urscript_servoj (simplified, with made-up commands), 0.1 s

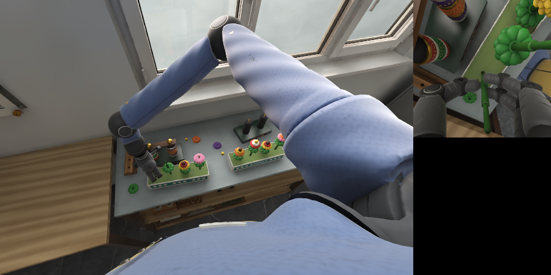R joints 86 2 -117 107 -64 -12 -12, 529 151 851, 0 1 -100, -91 -42 0, 3, tips 0 -15 158, 15 11 160, -15 11 160. Torso joints 847. Base. Head -15 55. Camera 127 -20 1651, 55 -15 -82, -26 -97 0
servoj([1.5027, 0.0324, -2.0496, 1.8643, -1.1217, -0.2057, -0.2062])
rq_move(250)
set_thumb([0.000, -0.015, 0.158])
set_index([0.015, 0.011, 0.160])
set_middle([-0.015, 0.011, 0.160])
set_torso([0.847])
set_base([0.000, 0.000, 0.0000])
set_head([-0.2625, 0.9596])

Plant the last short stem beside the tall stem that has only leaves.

servoj([1.4974, 0.0362, -2.0550, 1.8605, -1.1168, -0.2116, -0.2145])
rq_move(255)
set_thumb([0.000, -0.012, 0.157])
set_index([0.015, 0.008, 0.159])
set_middle([-0.015, 0.009, 0.159])
set_base([0.000, 0.000, -0.0001])
set_head([-0.2601, 0.9588])
